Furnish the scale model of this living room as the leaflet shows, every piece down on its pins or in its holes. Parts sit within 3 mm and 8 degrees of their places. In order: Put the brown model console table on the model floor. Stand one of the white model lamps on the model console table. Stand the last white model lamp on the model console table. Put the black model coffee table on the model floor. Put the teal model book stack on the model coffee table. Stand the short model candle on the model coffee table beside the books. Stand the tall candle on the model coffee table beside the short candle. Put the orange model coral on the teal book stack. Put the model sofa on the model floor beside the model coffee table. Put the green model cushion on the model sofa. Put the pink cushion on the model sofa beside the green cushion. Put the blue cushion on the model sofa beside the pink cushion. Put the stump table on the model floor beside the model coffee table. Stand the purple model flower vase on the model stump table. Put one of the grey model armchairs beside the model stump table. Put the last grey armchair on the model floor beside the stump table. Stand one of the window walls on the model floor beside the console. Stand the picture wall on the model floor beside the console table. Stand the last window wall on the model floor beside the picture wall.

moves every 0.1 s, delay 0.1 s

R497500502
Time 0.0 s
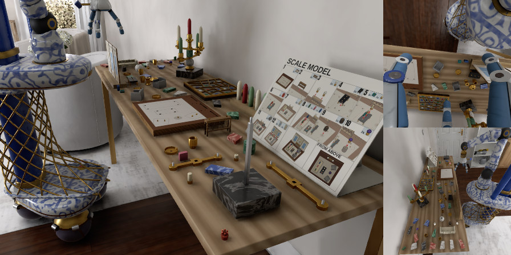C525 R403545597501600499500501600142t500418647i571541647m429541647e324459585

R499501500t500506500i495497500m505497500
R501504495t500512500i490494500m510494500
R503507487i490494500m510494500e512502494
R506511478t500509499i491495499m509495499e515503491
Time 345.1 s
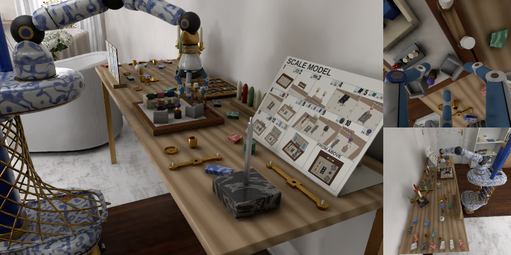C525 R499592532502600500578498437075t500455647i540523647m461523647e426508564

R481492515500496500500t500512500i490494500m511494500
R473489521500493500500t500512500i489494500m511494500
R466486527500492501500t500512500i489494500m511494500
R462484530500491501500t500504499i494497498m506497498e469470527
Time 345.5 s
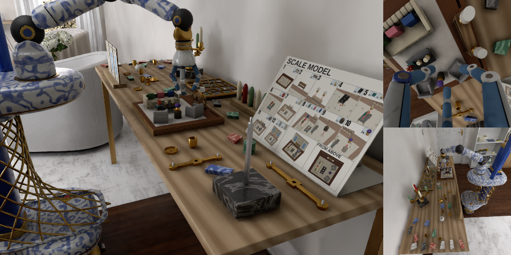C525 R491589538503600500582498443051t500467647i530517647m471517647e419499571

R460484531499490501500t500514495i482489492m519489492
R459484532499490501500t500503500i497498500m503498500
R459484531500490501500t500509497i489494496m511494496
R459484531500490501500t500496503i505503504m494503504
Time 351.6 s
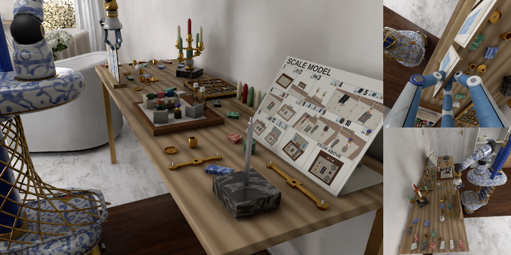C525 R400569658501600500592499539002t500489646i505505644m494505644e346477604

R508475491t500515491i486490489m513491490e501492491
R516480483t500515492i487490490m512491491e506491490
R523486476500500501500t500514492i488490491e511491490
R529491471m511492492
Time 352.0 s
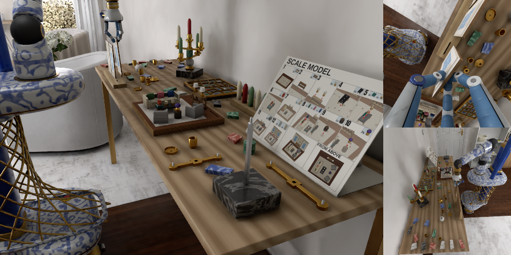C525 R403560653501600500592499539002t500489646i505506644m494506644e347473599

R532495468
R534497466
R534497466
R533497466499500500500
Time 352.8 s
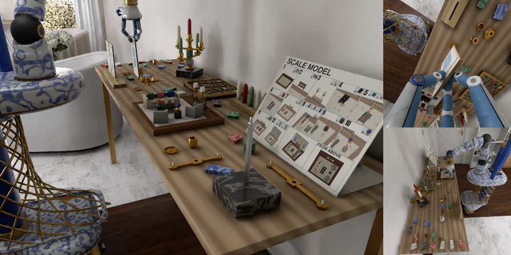C525 R432556624499600500592501539002t500489646i505506644m494506644e362468592

R525497475
R518498482
R511499489
R505499495
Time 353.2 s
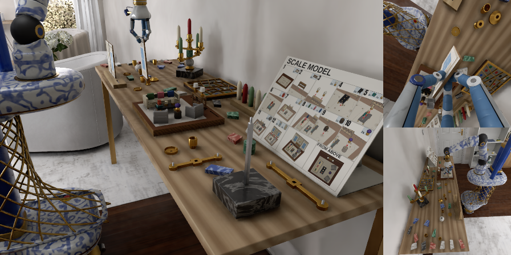C525 R443555612499600500592500539002t500489646i505506644m494506644e368469590

hold
hold
hold
B506503500
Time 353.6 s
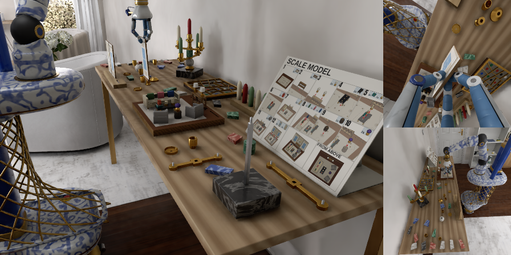C525 R444555611500600500592500539002t500489646i505506644m494506644e369469590

B516508500
R501501502 B526512499
B531515499
B532516499
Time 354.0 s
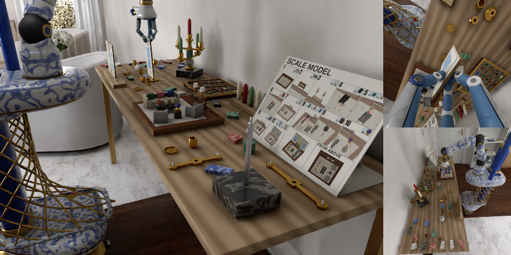C525 R450555618500600500592500539002t500489646i505506644m494506644e374469595

B528514499
B521510500
B510505500
hold
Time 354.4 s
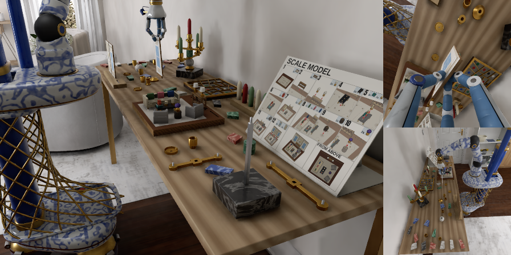C525 R459555627500600499592501539002t500489646i505506644m494506644e383469606

hold
hold
hold
hold
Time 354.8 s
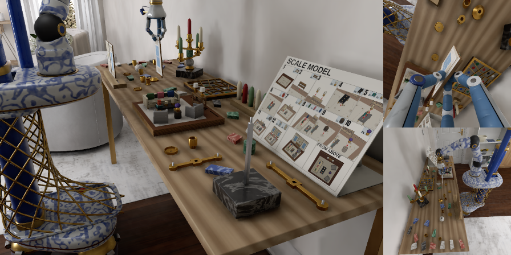C525 R458555627500600500592500539002t500489646i505506644m494506644e383469606

R504499495
R510499490i489489491
R518500483
R524499475
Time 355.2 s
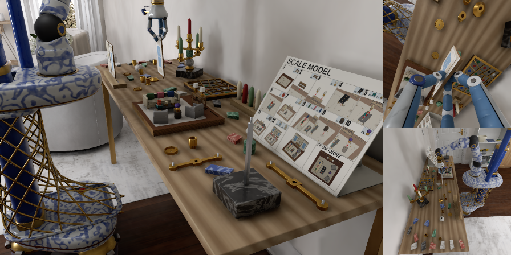C525 R461555624500600500592500539002t500489646i505505644m494506644e385469606

R531499468
R535499464
R536499463e530512495
R537499463500500500500e532514495
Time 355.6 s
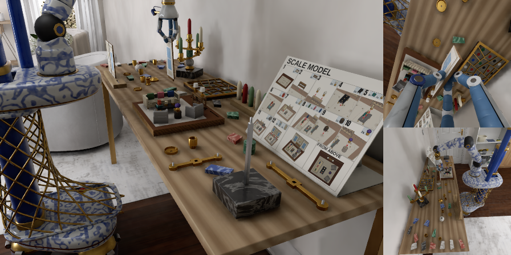C525 R475554609499600500592501539002t500489646i505505644m494506644e395472603

R537499463
R537500463
R535500464
R533501466500499500500
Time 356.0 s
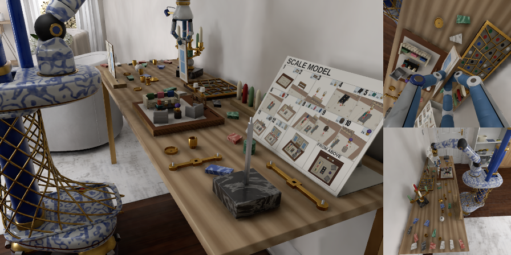C525 R491554592499600500592501539002t500489646i505505644m494506644e410478598

R526504473
R519507481
R511506490i488490490m512491491
R504505496
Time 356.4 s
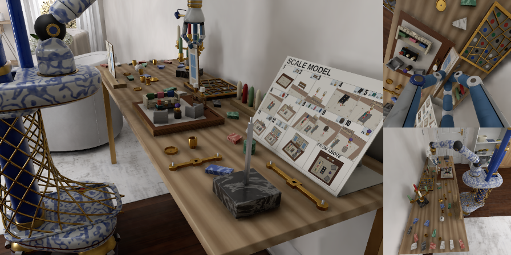C525 R502556581498600500592502540002t500489646i505505644m494506644e422485591

R501503498t500515492
Ri487490490
Rm513491491
hold
hold
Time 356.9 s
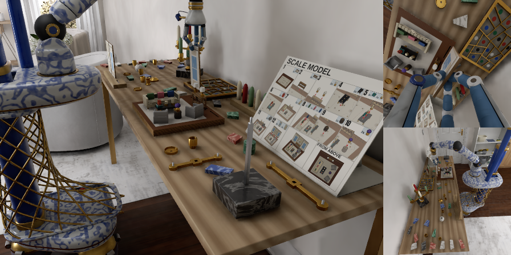C525 R502558580499600500592501540002t500489646i505506644m494506644e423486591

R500501500
R500504500
R499508500500500501500m512491491
R499511500500500502500
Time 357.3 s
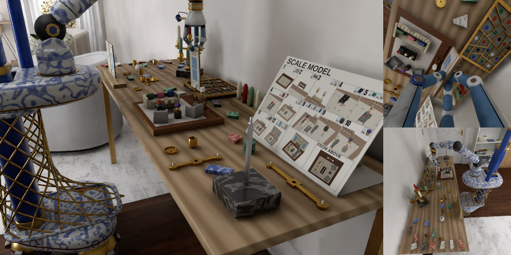C525 R502559580499600500592501540002t500489646i505506644m494506644e423486591

R500512500500500502500e506509503
R500512500500500502500
R499508500
R499505500500499501500
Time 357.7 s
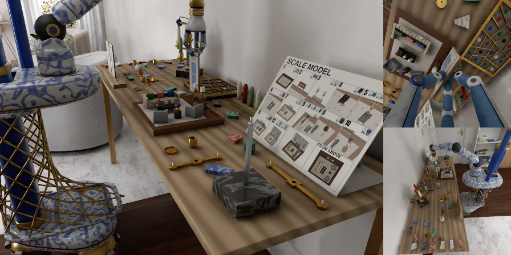C525 R502564580495600500592504540002t500489646i505506644m494506644e425490592

hold
R501501500
hold
R500499500
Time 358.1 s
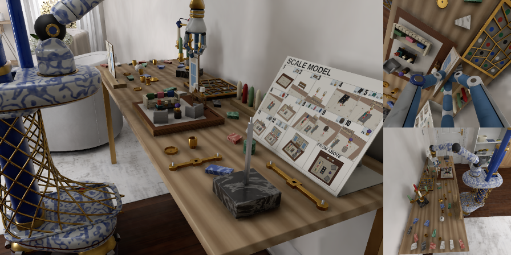C525 R502565580495600499591505541002t500489646i505506644m494506644e426490592

hold
R499501500
R500503500
R500505500
R500506500
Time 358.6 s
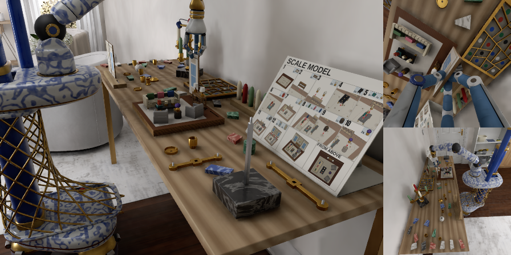C525 R502566580495600500591505541002t500489646i505506644m494506644e426491592

R500506500
R500506500
R500506500
R501505500
